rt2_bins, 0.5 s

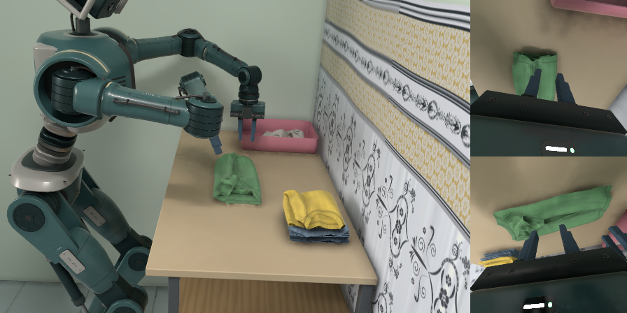R 405 30 116, 39 5 -92, 0 100 6, 43. L 508 193 93, 2 -1 -100, 99 -17 2, 30. Base. Camera 340 -1390 646, 8 93 -37, 100 -6 6

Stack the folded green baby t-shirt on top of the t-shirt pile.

0 132 164 118 123 122 129 160 131 129 123 125 124 61 186 128 128 128
